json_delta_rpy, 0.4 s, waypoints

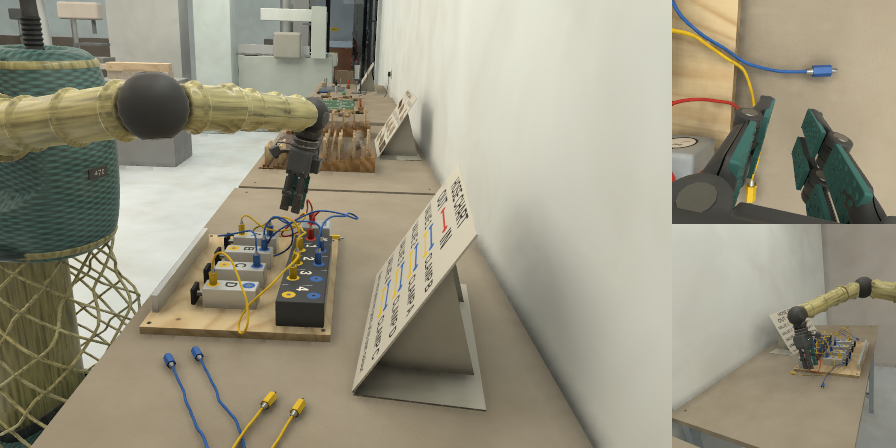R 620 217 87, -19 -4 -98, -16 99 0, 30. Base. Camera 1201 -1001 501, -33 88 -33, 93 36 3

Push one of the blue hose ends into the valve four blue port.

{"arm": {"position": {"x": -9.8, "y": 7.9, "z": -2.5}, "rotation": {"roll": 0.3, "pitch": -1.0, "yaw": -26.1}}}
